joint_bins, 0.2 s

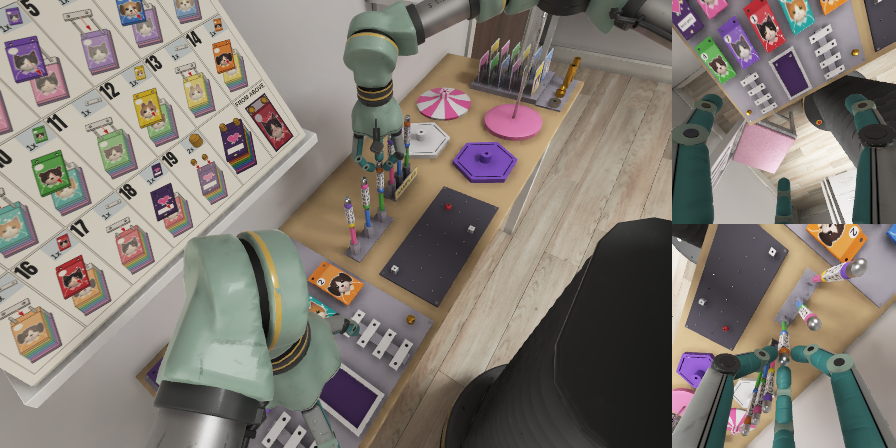R joints 107 20 -118 73 -95 89 -164, 596 -144 189, 0 0 -100, 100 6 0, 19, tips 0 -17 147, 15 9 146, -15 9 146. L joints 109 56 -96 118 -114 114 -65, 420 270 257, 0 0 -100, 0 -100 0, 142, tips 0 82 147, 71 -41 147, -71 -41 147. Torso joints 343. Camera 282 303 699, 45 -42 -79, -79 -59 -14

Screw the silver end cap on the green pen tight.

128 128 128 128 128 128 128 17 128 130 128 127 128 128 129 128 128 128 128 128 128 128 128 128 255 128 128 128 128 128 128 128 128 128 128
